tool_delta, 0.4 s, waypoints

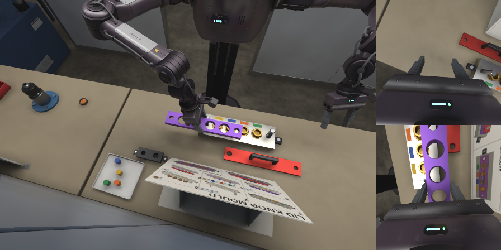R 30 650 351, 33 94 -8, -25 0 -97, 56. L 513 625 321, 4 87 -50, -100 0 -8, 70. Base. Camera 767, -4 88 47, 100 4 0

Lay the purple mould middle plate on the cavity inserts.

R632452550500501500492 L500500499 B500500500
